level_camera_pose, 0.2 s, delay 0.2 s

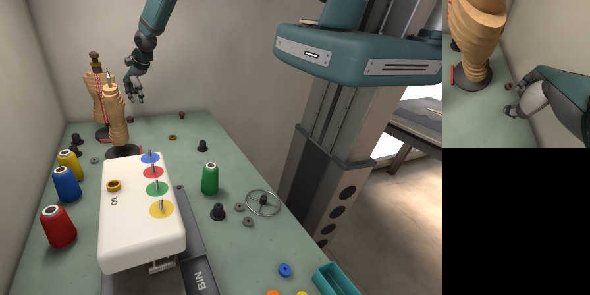R -319 357 868, 17 97 -18, -81 24 54, 25, tips 15 19 124, 15 75 126, 6 44 75. Base. Camera 478, 4 54 84, 100 -7 0
R420589467517597482419524554025t500500500i500500500m500500500 B500500500

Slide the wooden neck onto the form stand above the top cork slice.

R408605475505598520402501518025t500501500
